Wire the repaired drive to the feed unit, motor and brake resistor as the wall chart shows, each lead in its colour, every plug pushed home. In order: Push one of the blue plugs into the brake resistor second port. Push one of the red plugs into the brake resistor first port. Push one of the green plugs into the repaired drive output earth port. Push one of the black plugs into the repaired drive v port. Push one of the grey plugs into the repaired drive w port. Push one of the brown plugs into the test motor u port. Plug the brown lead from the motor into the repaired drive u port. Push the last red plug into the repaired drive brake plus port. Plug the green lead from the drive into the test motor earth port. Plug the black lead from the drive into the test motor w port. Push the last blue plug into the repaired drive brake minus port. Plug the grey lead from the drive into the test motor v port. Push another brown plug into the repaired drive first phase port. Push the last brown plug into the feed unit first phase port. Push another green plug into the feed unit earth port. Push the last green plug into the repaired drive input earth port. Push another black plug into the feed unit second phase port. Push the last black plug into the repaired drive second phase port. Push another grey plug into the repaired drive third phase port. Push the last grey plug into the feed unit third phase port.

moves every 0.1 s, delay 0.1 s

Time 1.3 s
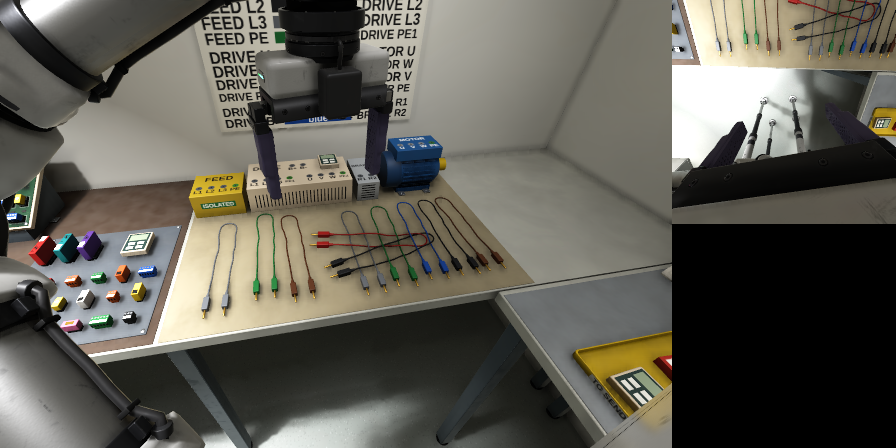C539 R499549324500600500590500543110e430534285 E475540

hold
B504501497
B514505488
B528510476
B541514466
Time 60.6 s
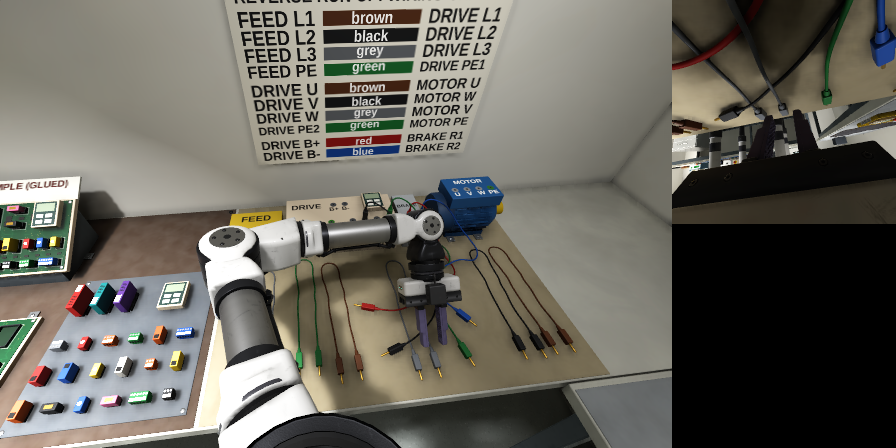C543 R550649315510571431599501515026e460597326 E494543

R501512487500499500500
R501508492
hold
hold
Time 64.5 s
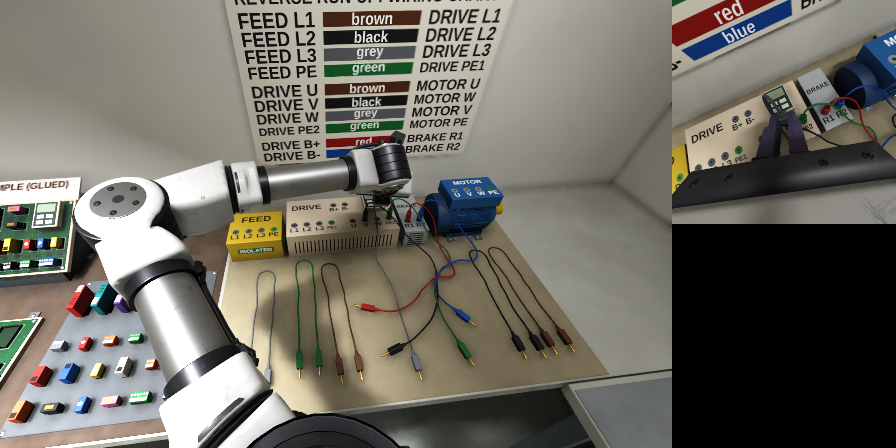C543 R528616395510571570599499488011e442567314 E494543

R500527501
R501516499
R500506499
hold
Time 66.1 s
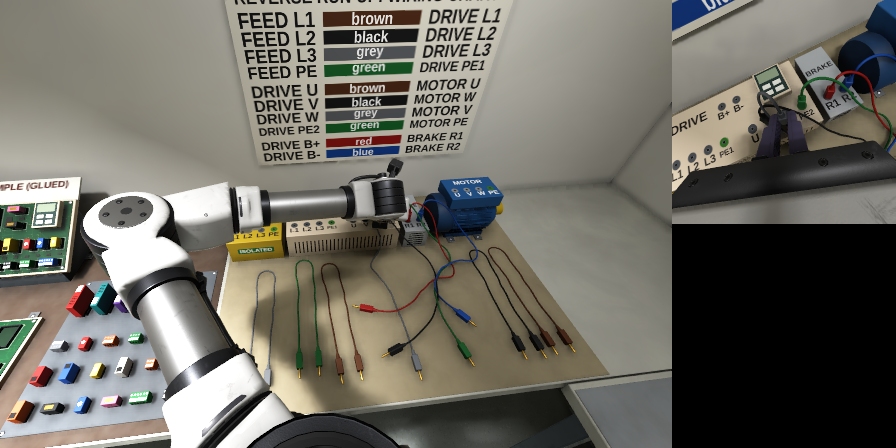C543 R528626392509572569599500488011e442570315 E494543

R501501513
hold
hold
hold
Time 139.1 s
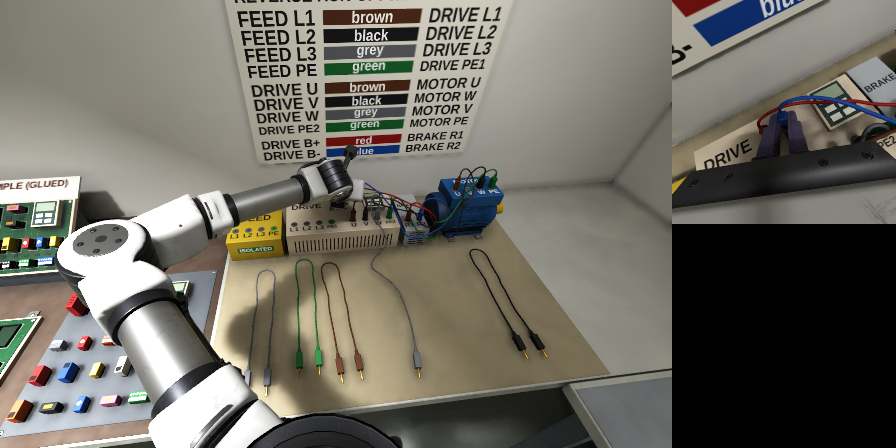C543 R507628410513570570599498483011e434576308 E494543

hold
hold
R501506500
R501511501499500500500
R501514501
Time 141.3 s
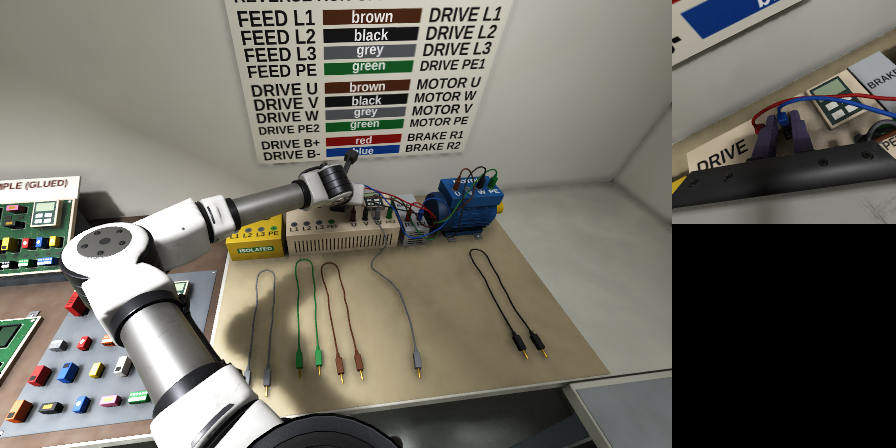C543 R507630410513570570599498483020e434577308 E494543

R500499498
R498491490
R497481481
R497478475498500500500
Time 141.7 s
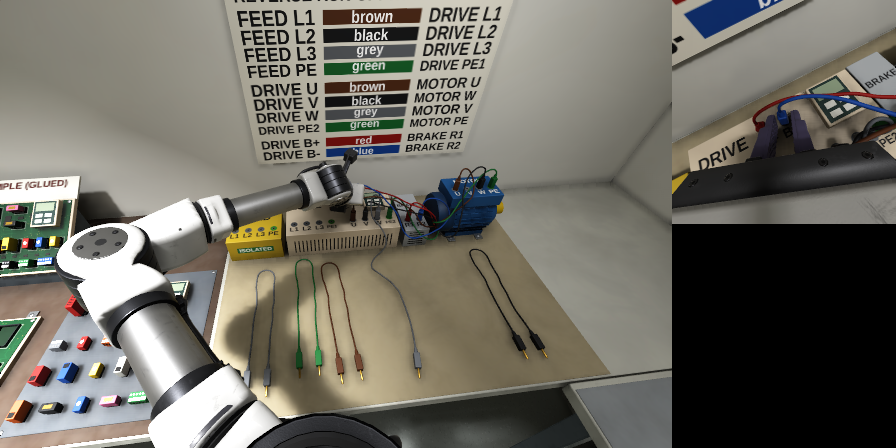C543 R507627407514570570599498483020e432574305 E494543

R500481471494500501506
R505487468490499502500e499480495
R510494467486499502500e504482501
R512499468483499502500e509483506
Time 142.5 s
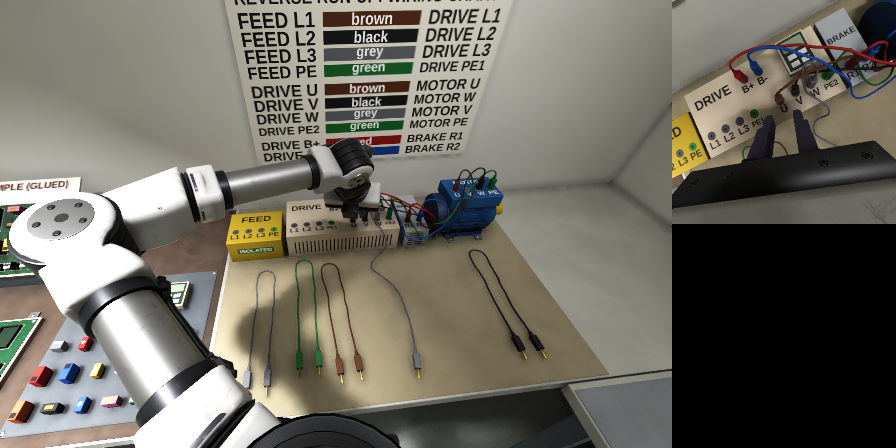C543 R513621381508591541599498486026e436561306 E494543

R514503471482499503500
R514504471482499502500
R514504470482499502500
R514505470482499502500
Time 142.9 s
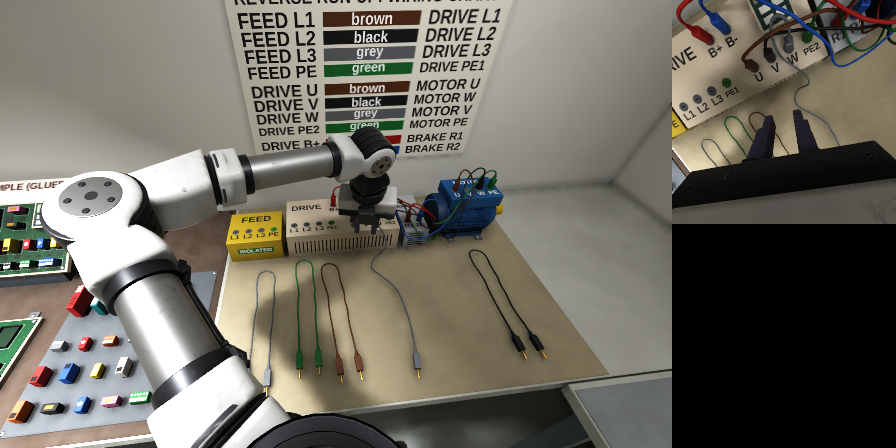C543 R520623368504599515599498489026e442560312 E494543

R514506470482499503500
R514508470482499503500
R514509470482498502500
R514511469482498502500
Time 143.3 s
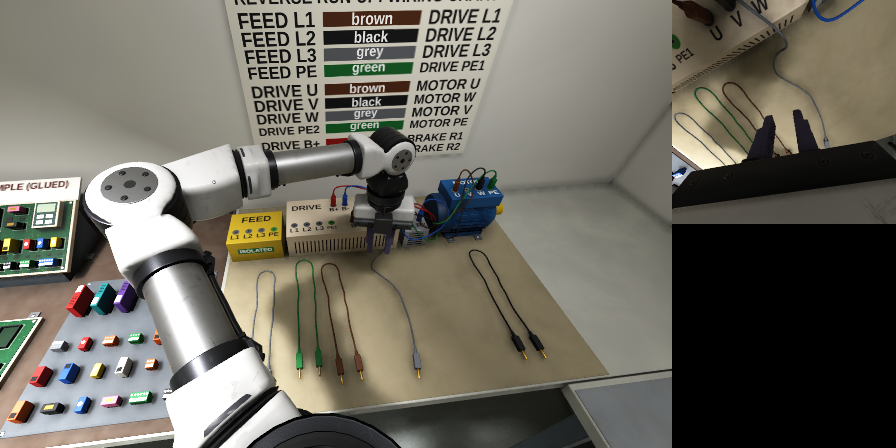C543 R526626355500599489600499491026e448562318 E494543

R514512469482499502500
R514514469482499502500
R514515469482499502500
R515517469483499501500
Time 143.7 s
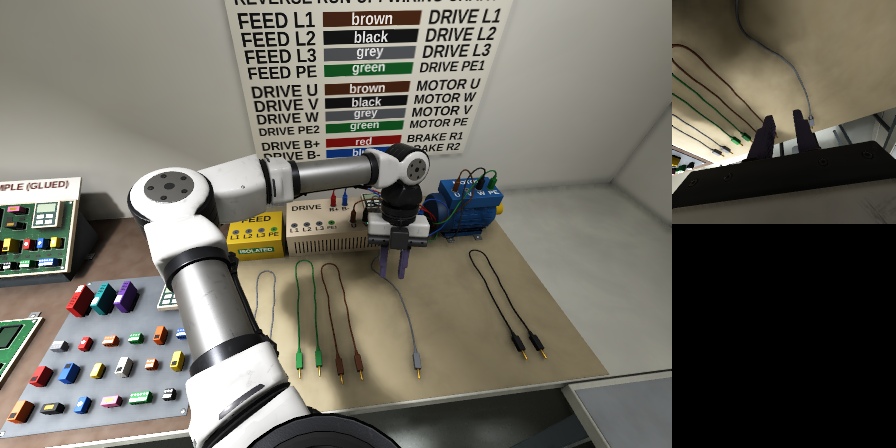C543 R532631341498593463600500493026e454569323 E494543

R515519469483498501500
R515519469482498501500
R514519470483499501500e512523510
R512516475486499501500
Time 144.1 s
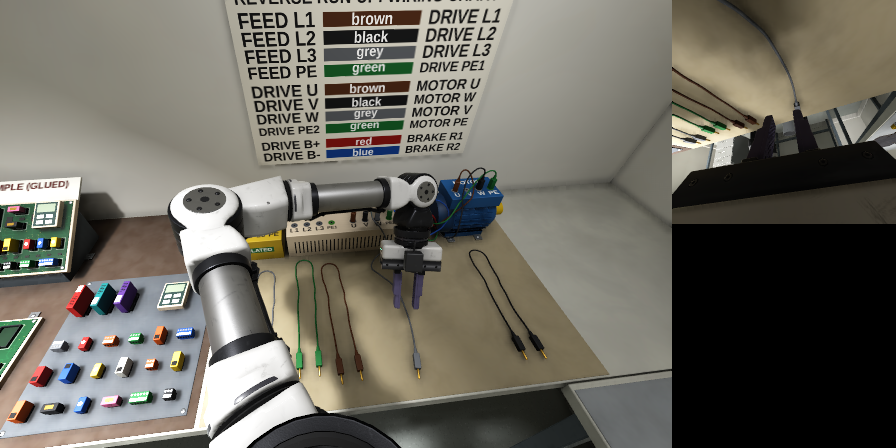C543 R539639328497580440600500496026e459579328 E494543

R509512481490499501500
R505506490494499501500
R501502497
hold
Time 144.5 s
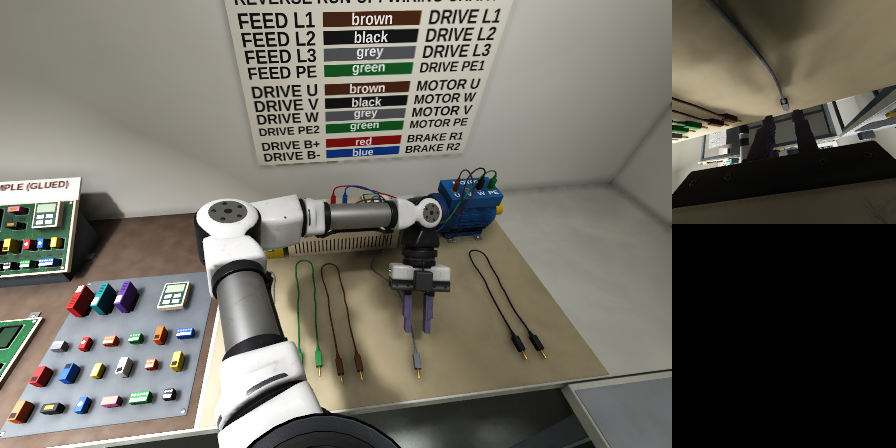C543 R542643321497571430600501497026e462584329 E494543

hold
R500506493
R500512486
R499515483
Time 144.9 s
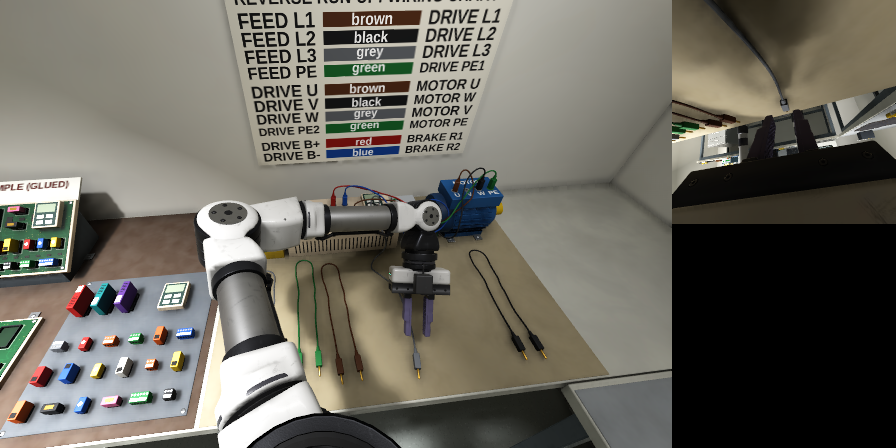C543 R542646318497571430600501497026e461585328 E494543

R499515483
R499515484
R499513486
R500508492
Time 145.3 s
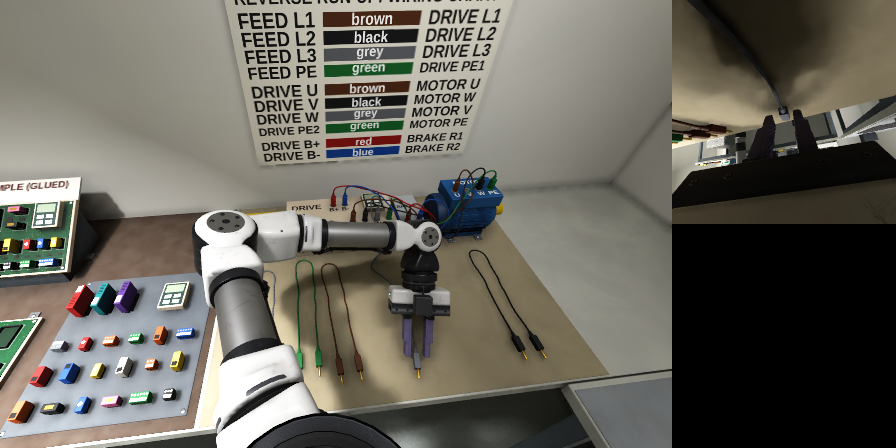C543 R541652311497571430600501497026e459589327 E494543

R500502497
hold
R500500500500500499474
hold
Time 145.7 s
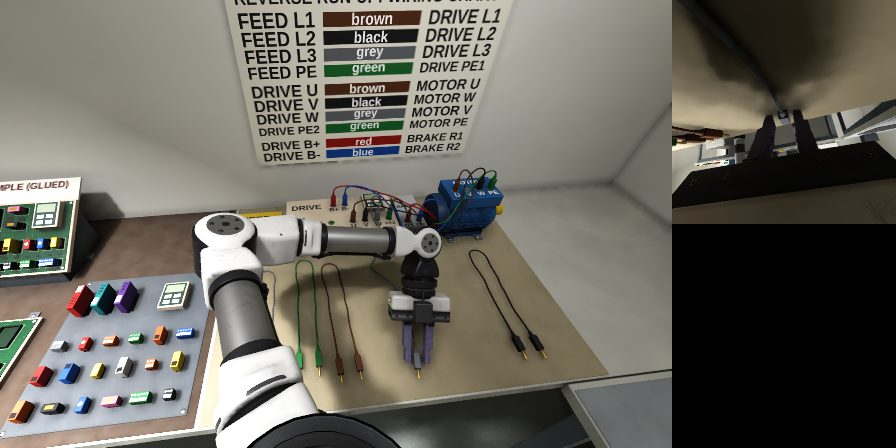C543 R541653311497571430600501497026e459589327 E494543

R500500500500500500500
hold
hold
hold
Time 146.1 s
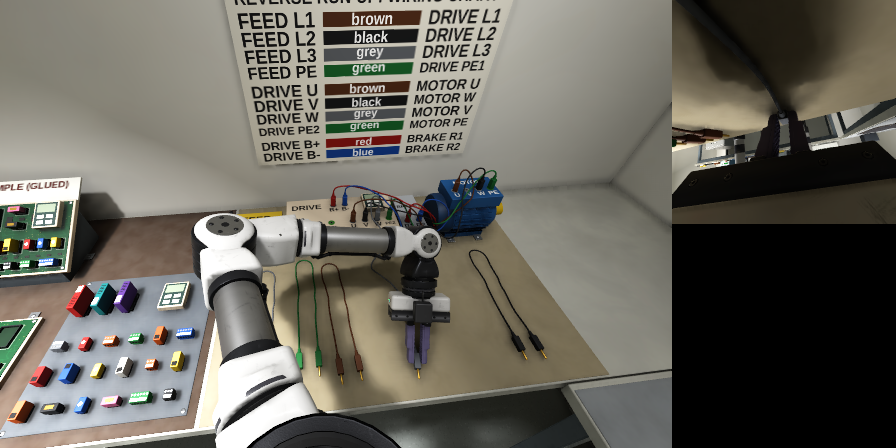C543 R541653311497571430600501497011e459589327 E494543

hold
hold
R502486505505499500500
R505470510510498501500
R508461516515498502500e502458501
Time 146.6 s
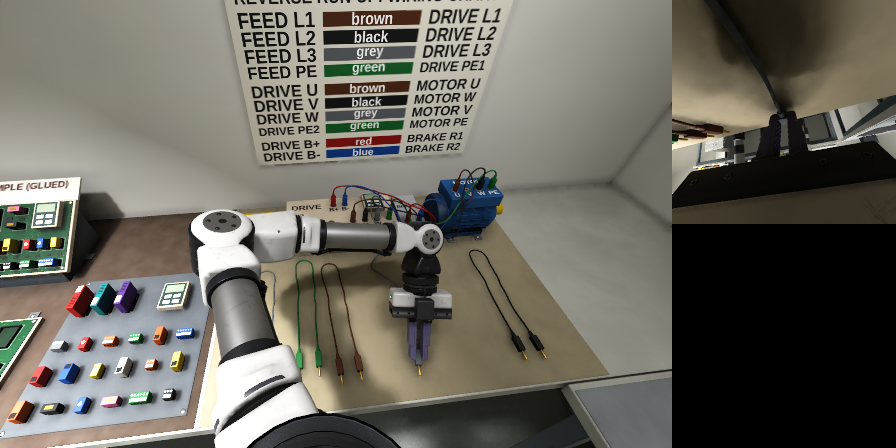C543 R542647313498576435600501498011e459584327 E494543

R512459521517498502500
R515462527518498501500
R518468532518497501500
R521473536518497502500
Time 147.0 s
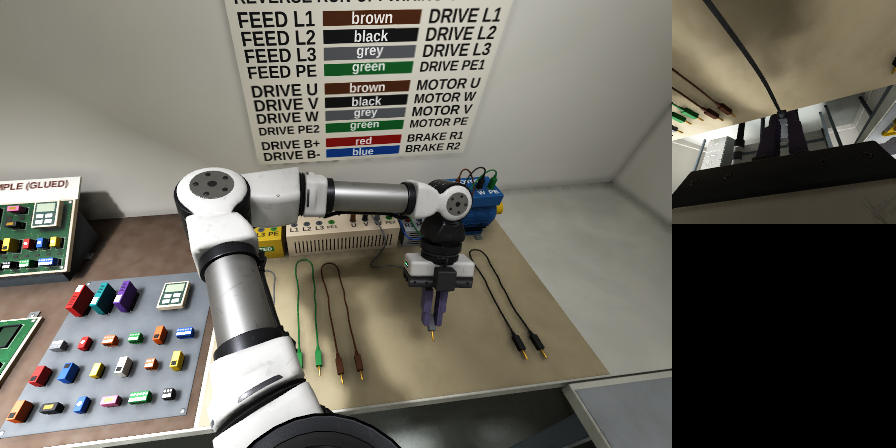C543 R548630324498591458600504503011e463566328 E494543

R522476539518497502500
R523478540518497501500
R523478540519498501500
R523478540519498502500e525483503
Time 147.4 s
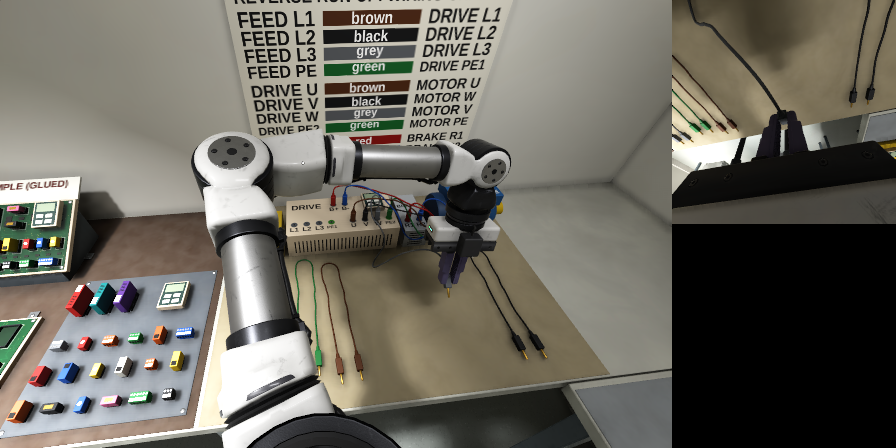C543 R558620341496598483600505508011e473555329 E494543

R523478540519497502500e524490504
R523478541519497501500e524491503
R522478541519497501500e525496504
R522478540519497502500e526497504
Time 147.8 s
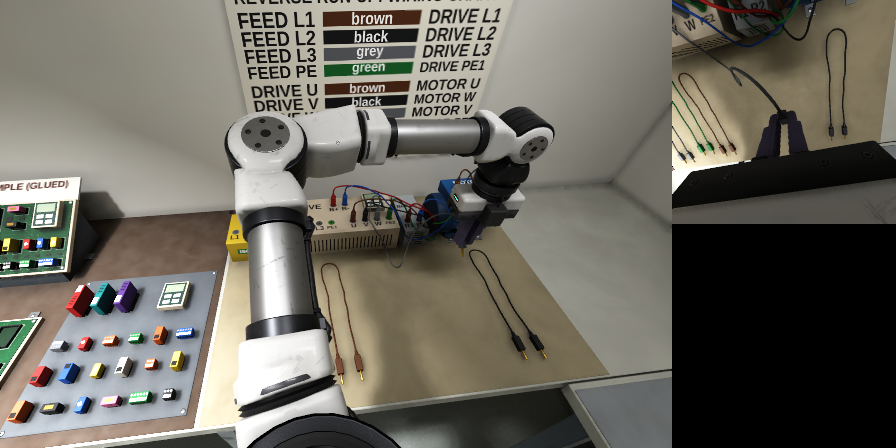C543 R568610359494599511599505514011e484552331 E494543

R523478540519498502500e528494502
R523478541519498502500e528499503
R522478541519497502500e528500502
R522478541519497502500
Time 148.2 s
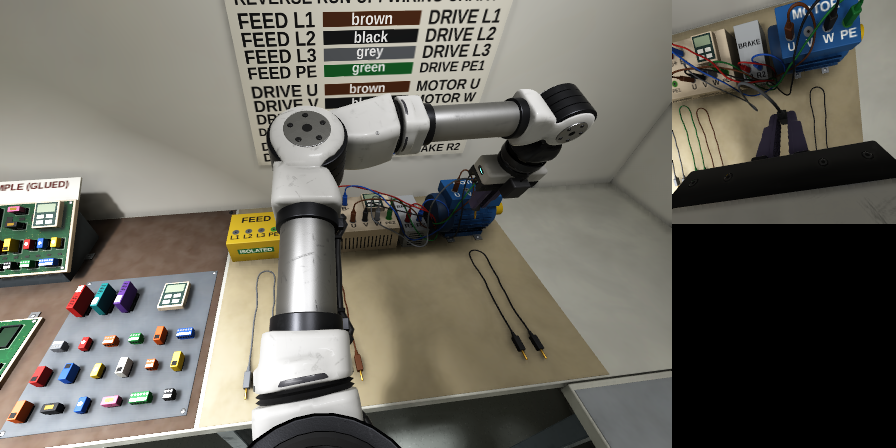C543 R578601376490593537598503519011e496551332 E494543

R522478541519498502500
R520479544519498501500e528505501
R516482547518498501500e526510502
R506489551515498502500e520509501
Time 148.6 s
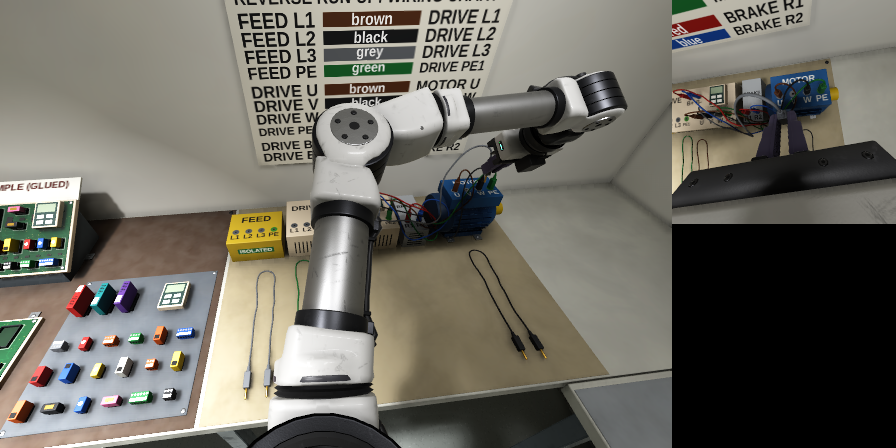C543 R586591395486579559597500523011e509551332 E494543

R497496551513498502500
R494509540509499501500
R494521526505500500500
R496529513
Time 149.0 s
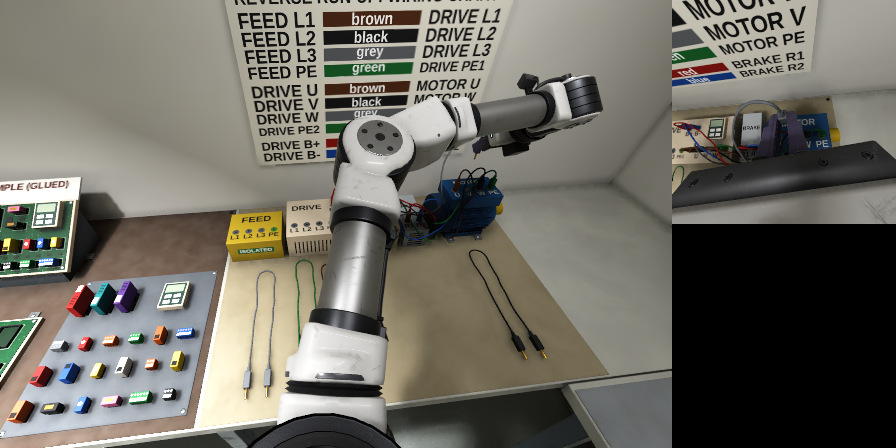C543 R585594412484570569597498525011e513555332 E494543

R498531504
R500532499
R500530498
R501523494
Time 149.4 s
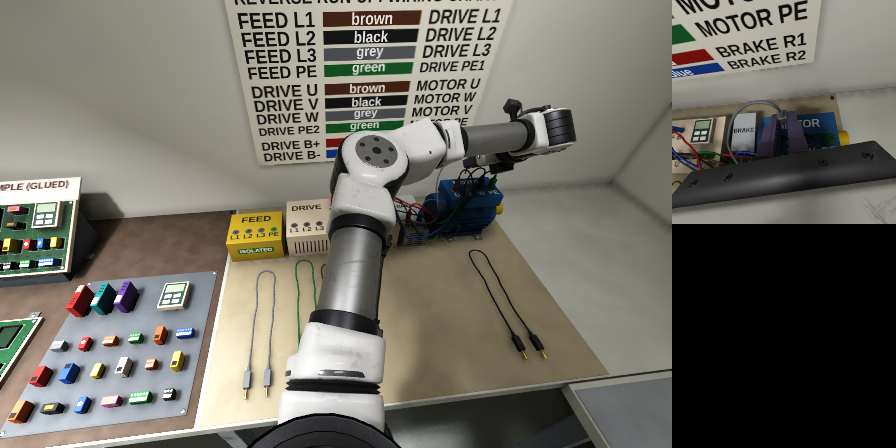C543 R584607413484570570597498525011e512561334 E494543

R502513490
R503506487
R503503486
R502501491
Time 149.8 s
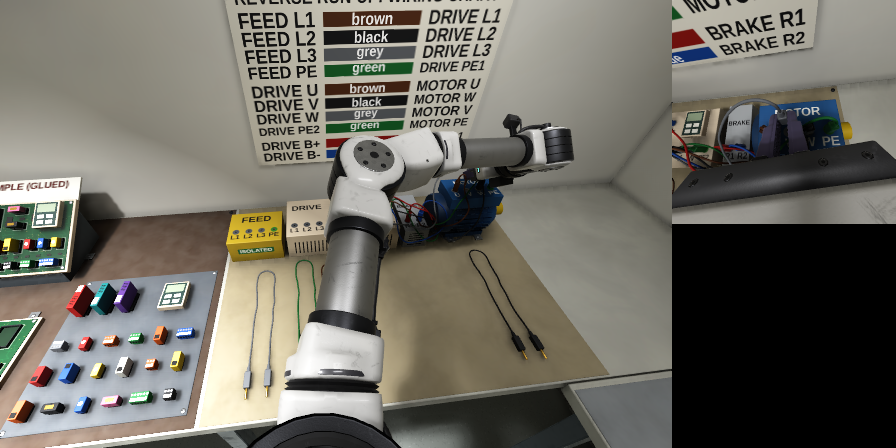C543 R586610408484570569597498525011e511561334 E494543

R501500497
hold
hold
R501501499499500501500
R501502498498500501500
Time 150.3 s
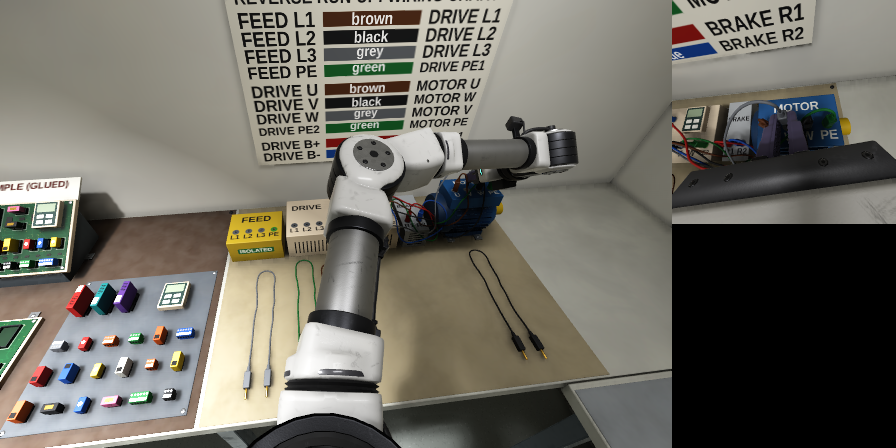C543 R586610407484570569597498525011e512561334 E494543

R500502498
R500502499
R500504499
R500506499
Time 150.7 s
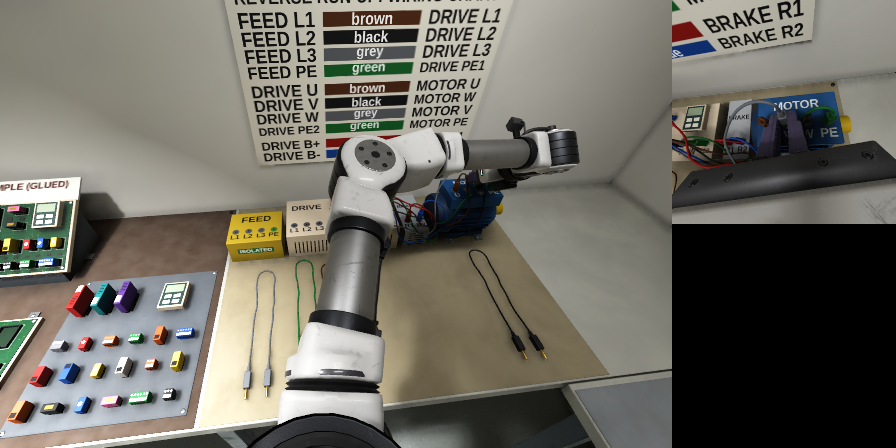C543 R586611406483571568597499525011e512562334 E494543

R500507500
R500507500
hold
R501504499
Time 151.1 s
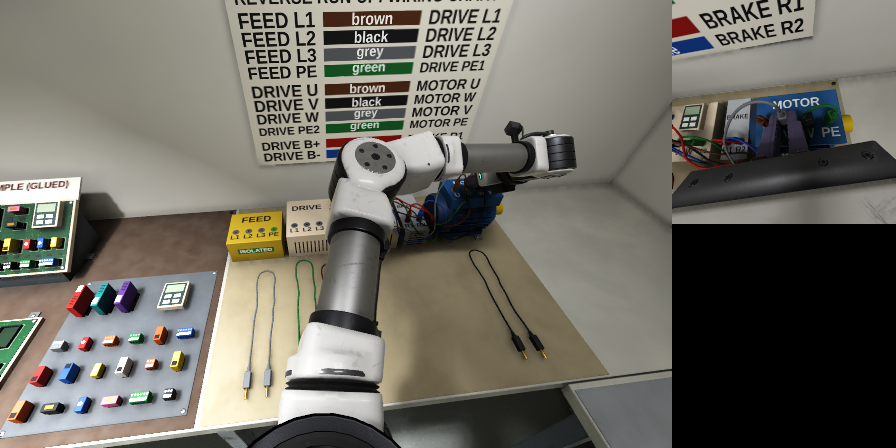C543 R586613406483571569597499525011e512563335 E494543

hold
hold
R500508500
R500513500498500500500
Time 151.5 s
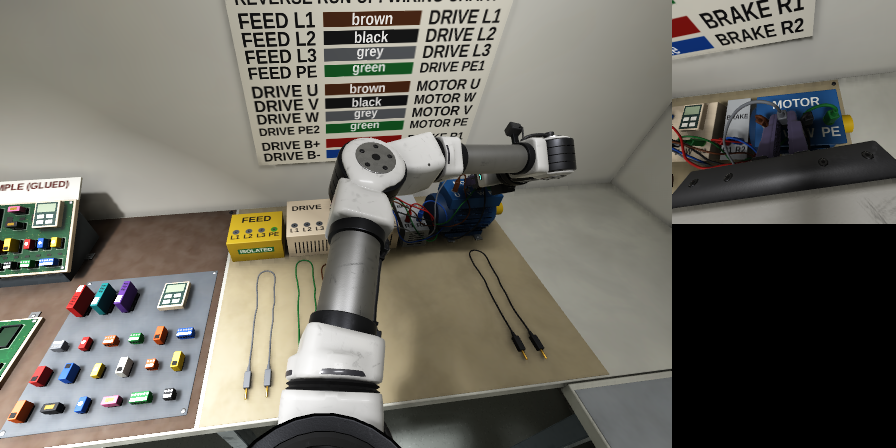C543 R586614406483571569597499525011e512563335 E494543

R500516501
R501516501
R500517501497501500500
R500517502
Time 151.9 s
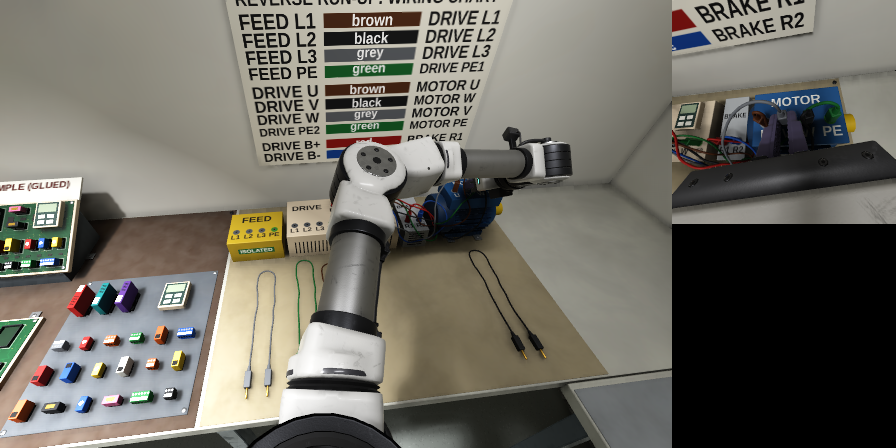C543 R586616407483570569597499525011e512564336 E494543

hold
R500513501
R500509501497500500500
R500505500498500500500
R501501500499500500500
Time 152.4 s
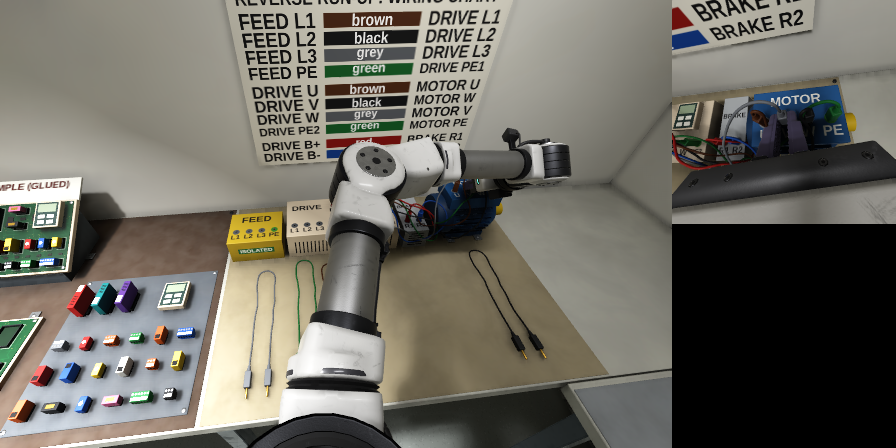C543 R586616407483571569597499525011e512564335 E494543

R501499499
R501498499
hold
hold
R501498499500500500510
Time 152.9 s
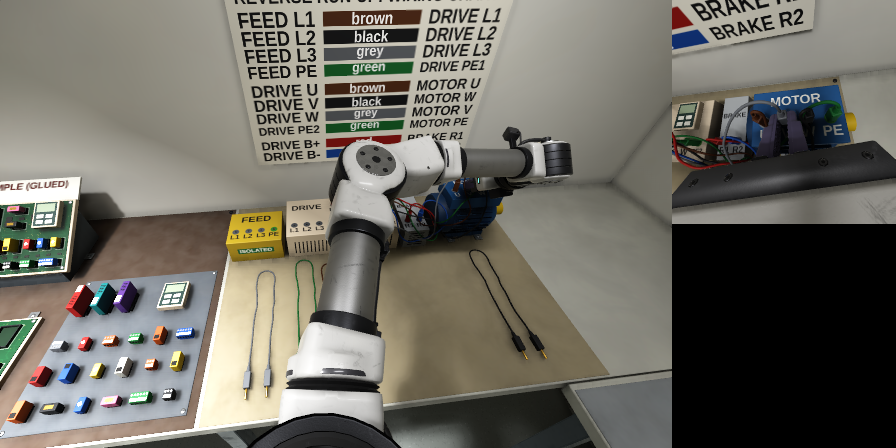C543 R586616406483571568597499525011e512564335 E494543

R501498499500500500509
hold
hold
R501495496
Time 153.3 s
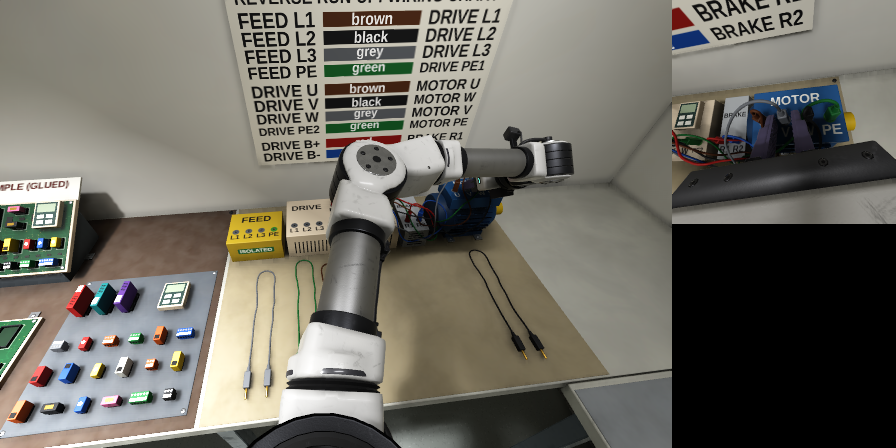C543 R586616406483571568597499525020e512564335 E494543

R503485487
R503478478499500500500
R500478472497500499500
R492484470493500498506
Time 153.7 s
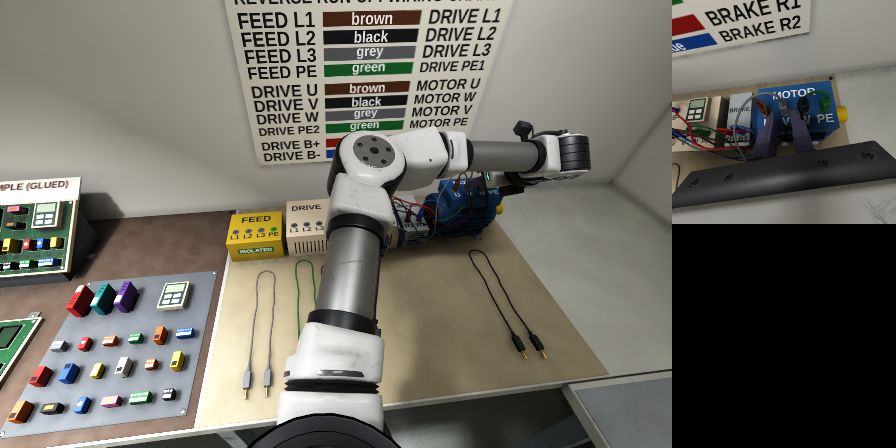C543 R587608398484572567597499525020e510558334 E494543

R482493470488500497500e474495501
R474500470484500497500e467499501
R470505470482500496500e464503501
R469506470482500496500e463506500
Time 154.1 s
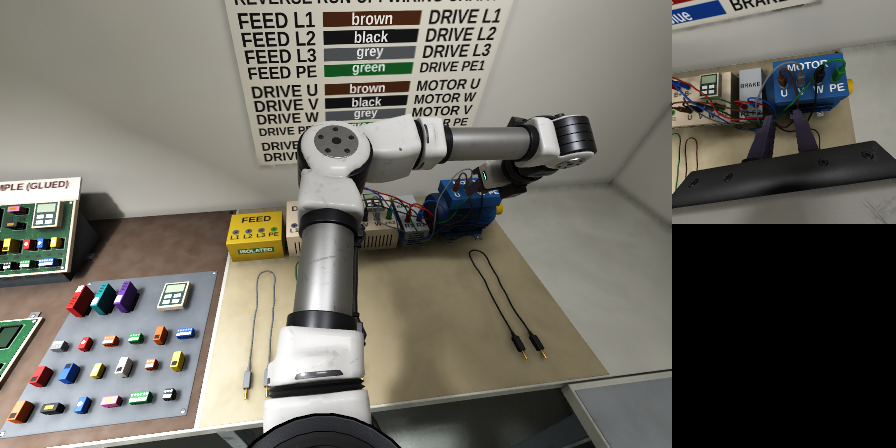C543 R577607384488585551597499524026e497557334 E494543

R469506471482500496500
R469507471482500496500
R469507471482500496500
R469507471481500496500
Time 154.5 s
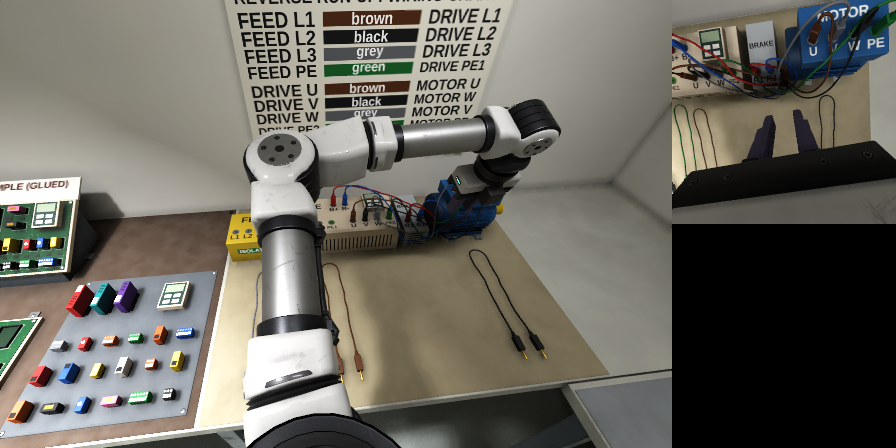C543 R564609371494596528597499524026e481560333 E494543

R469507471481500496500
R469508470481500496500
R468510470482500496500
R468512470482500496500
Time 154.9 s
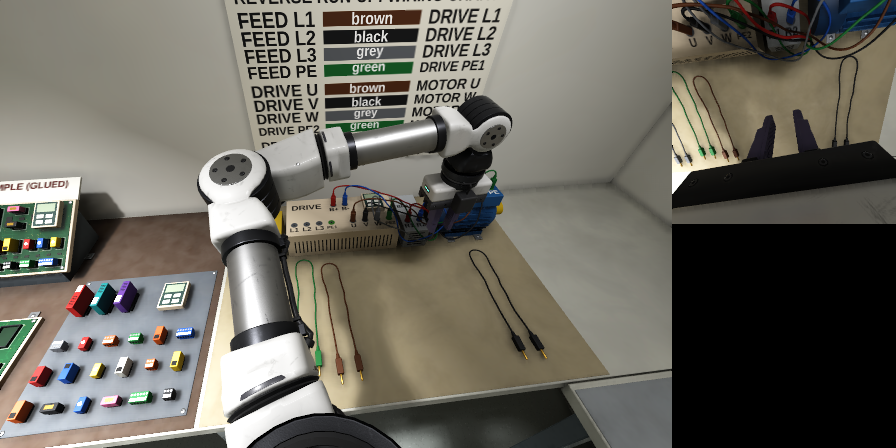C543 R551612359500600502597500524026e467567329 E494543

R468514470481500496500
R468517470481500496500
R468519470482501496500e470520485
R468522470482501496500e468513481
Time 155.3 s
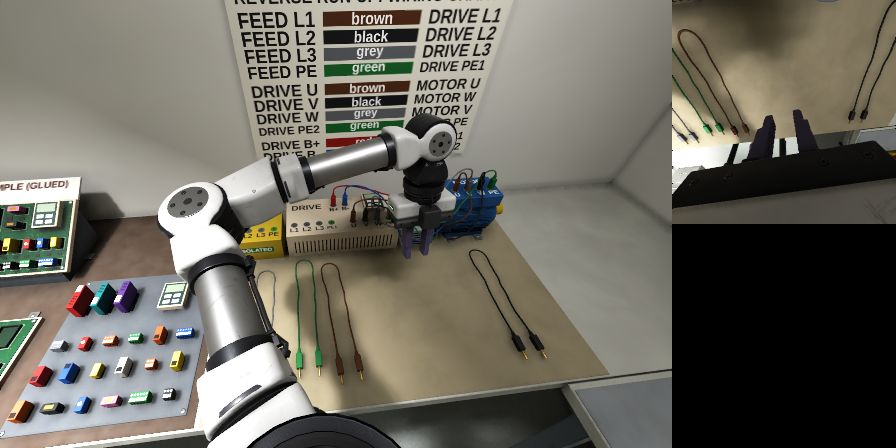C543 R538619345506597475597500523026e453576323 E494543

R468525470482500497500
R468528470482500497500
R469529470483500496500
R469529471483501497500e476519478
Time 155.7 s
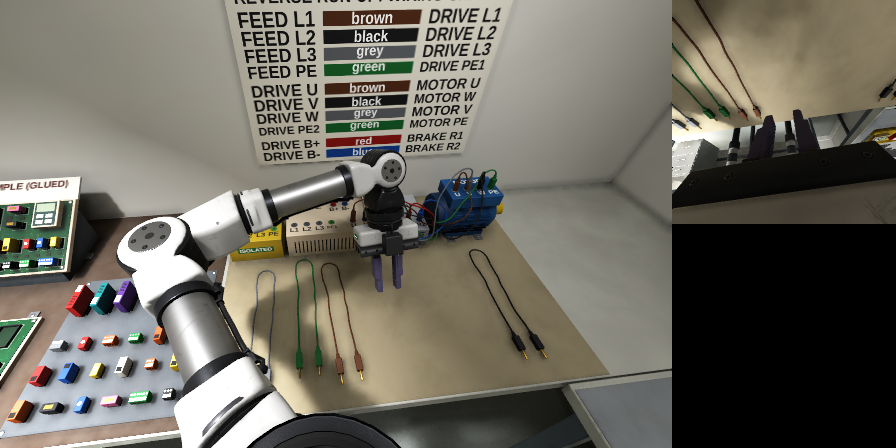C543 R524631332512587451597500523026e440586314 E494543

R469528472484501497500e478509478
R473526475485500497500e483511481
R478521479488500498500
R485513487492500499500
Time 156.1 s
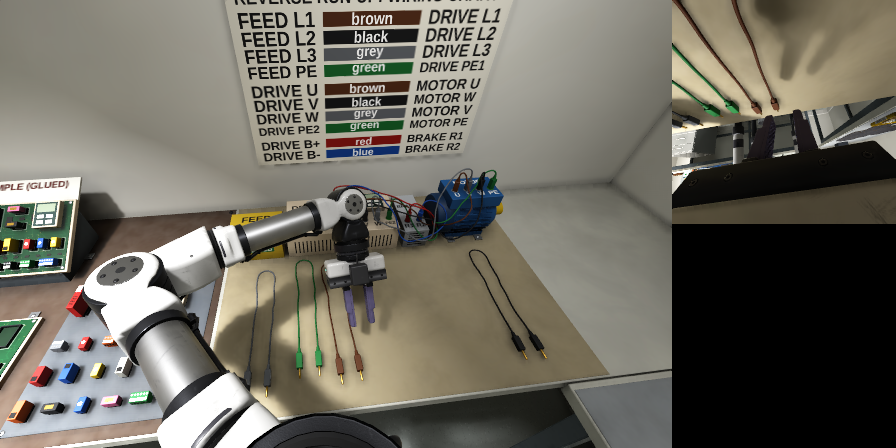C543 R512642321515573434598500522026e432592306 E494543

R493506494
hold
hold
hold
R502506493500501500500
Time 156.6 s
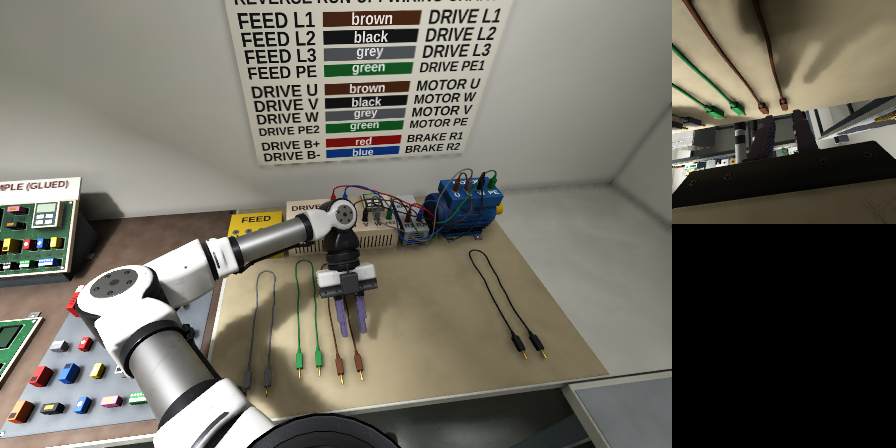C543 R511643320515571432597501522026e431593304 E494543

R503512486
R503515483500501500500
R503515484500501500500
R503515484500502500500
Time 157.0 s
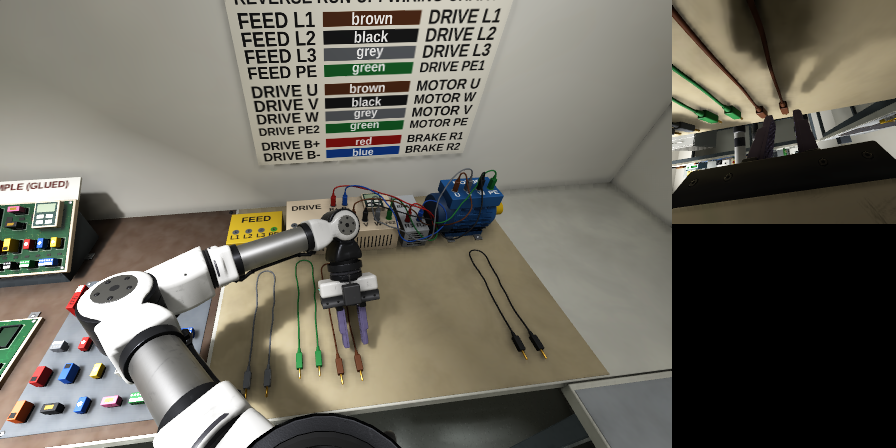C543 R512648314514571431598501521026e430597302 E494543

R503513486
R502507491
hold
R500500500
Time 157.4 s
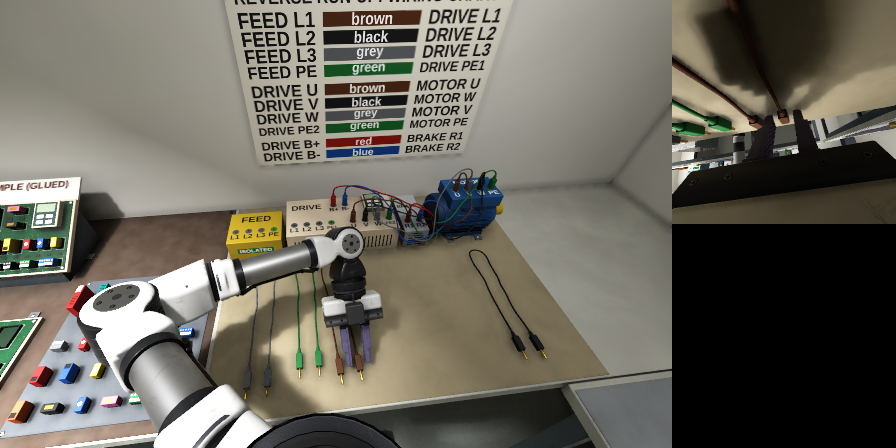C543 R513653309513571431598501519026e430599301 E494543

R500500500500500500474
hold
hold
hold
hold
